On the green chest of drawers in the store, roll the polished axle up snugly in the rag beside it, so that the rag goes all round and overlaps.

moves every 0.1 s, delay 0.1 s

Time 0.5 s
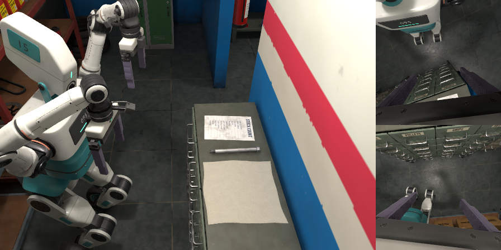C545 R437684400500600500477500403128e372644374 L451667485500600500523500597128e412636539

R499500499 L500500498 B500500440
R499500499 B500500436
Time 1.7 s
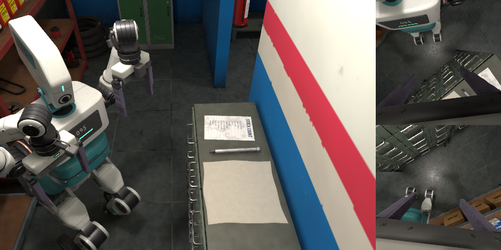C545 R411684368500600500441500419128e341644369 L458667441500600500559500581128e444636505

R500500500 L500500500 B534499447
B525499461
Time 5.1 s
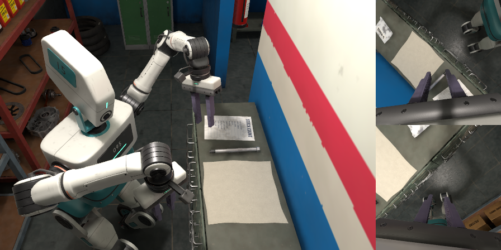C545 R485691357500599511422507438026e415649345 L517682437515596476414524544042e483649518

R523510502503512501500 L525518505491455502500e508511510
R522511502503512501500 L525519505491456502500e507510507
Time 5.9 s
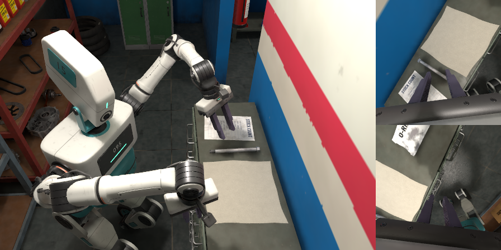C545 R505701359504598520405510471026e431656350 L539700442538592488440515422042e489654519

R522513502503512500500 L521523507491458502500
R522513502503512500500 L518524506492465501500
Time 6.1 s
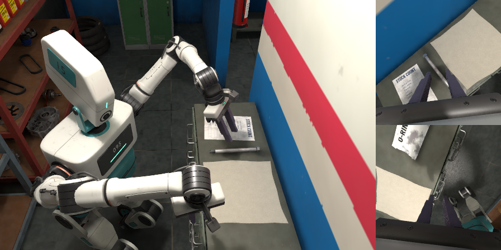C545 R510704359506597522403510480026e435660350 L543705443539592495468508406042e491654516

R521511502502511500500 L514524504494473500500
R518509502502509500500 L508522503497483500500e509507495
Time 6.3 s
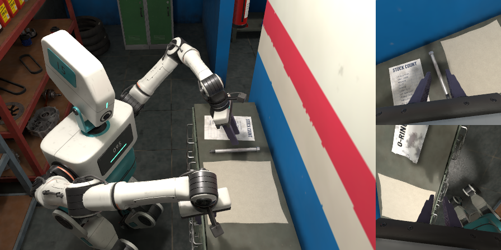C545 R515706360507597524401510489026e439662351 L547710444539592499492502400042e492655514

R514508501502507500500 L504518501498491500500e510511500
R508505500501504500500 L501512501499496500500e507509502
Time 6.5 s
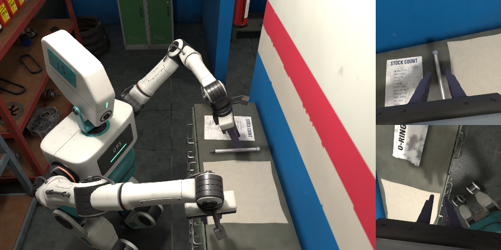C545 R518708360509597525401510495026e441664353 L549715445539592502503501400042e494657513

R504502500500502500500 L500506501
R502500500500501500500 L500502500
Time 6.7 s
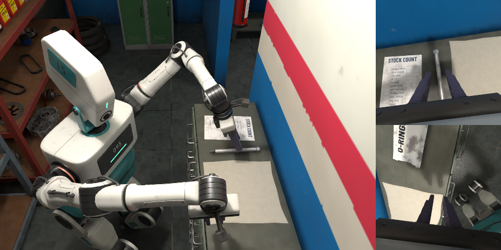C545 R520709360509596525401510498026e442665353 L549717445539592502505500400042e495658514

hold
hold
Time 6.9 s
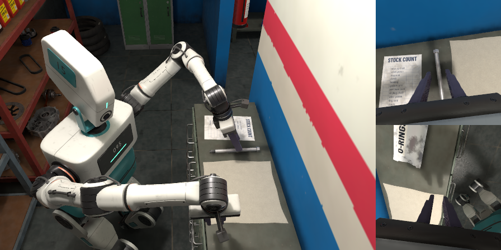C545 R520709360509596525400510498026e443666354 L549717445539592502505500400042e495658514

hold
L498508500
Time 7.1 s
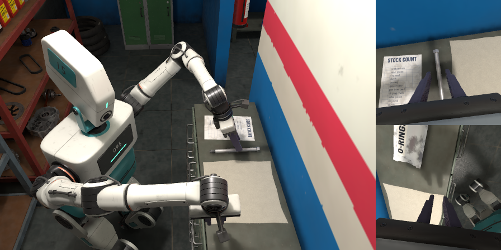C545 R520709360509596525400510498026e443666354 L549718445539592502505500400042e495658514

L496516500
L496518500500500501500
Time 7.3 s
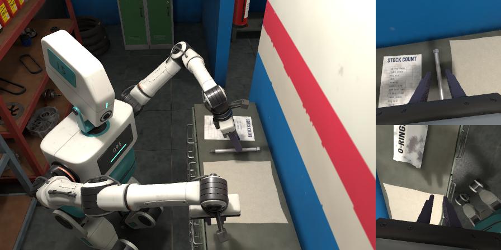C545 R520709360509596525400510498026e443666354 L548720445539592502505500400042e496659514

L497516500
L499510500
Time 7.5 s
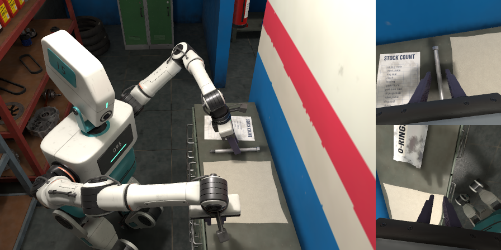C545 R520709360509596525400510498026e443666354 L548724445539592502505500400042e497660514

L500504500
L500501500
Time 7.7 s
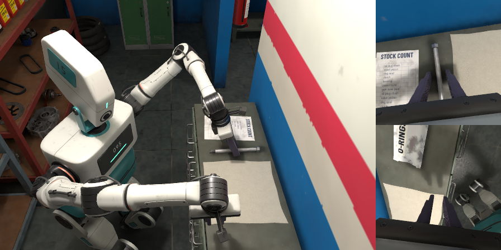C545 R520709360509596525400510498026e443666354 L547725445539592502505500400042e497660515

L500501500500500500460
L500500500500500500460
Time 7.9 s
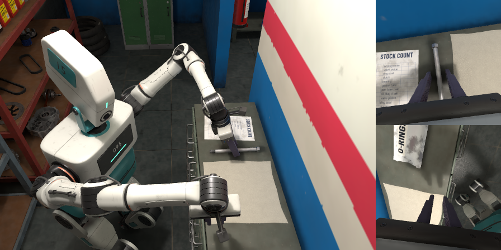C545 R520709360509596525400510498026e443666354 L547726445539592502505500400042e497660515

L500500500500500500460
hold
